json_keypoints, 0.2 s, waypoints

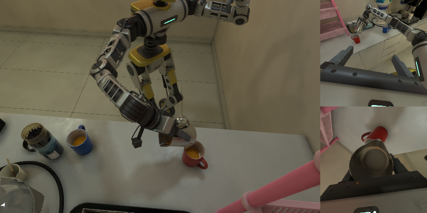R 595 -399 182, 44 51 -74, -81 -13 -57, 79. L 312 68 396, 23 -87 -43, -96 -14 -22, 110. Camera 777 -654 749, -44 41 -80, 65 76 2
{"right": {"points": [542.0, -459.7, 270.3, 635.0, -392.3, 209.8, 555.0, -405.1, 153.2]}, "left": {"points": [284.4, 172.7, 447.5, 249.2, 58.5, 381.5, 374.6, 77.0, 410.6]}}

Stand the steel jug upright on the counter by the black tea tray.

{"right": {"points": [517.3, -474.4, 267.9, 598.3, -422.8, 183.3, 525.6, -453.6, 141.9]}, "left": {"points": [284.3, 173.0, 447.5, 249.1, 58.8, 381.5, 374.4, 77.4, 410.7]}}
